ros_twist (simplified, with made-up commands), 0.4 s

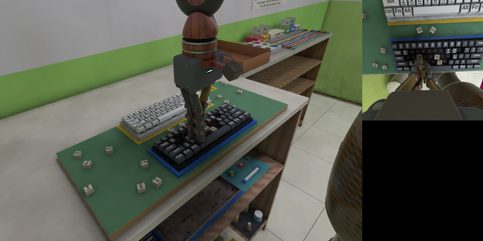R 374 353 69, 0 0 -100, 18 -98 0, 0. Camera 45 595 364, 72 -43 -54, -53 -85 -3

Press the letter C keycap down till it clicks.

twist: {linear: {x: -0.003, y: -0.003, z: -0.040}, angular: {x: 0.00, y: 0.00, z: 0.00}}
gripper: {position: 0.000}
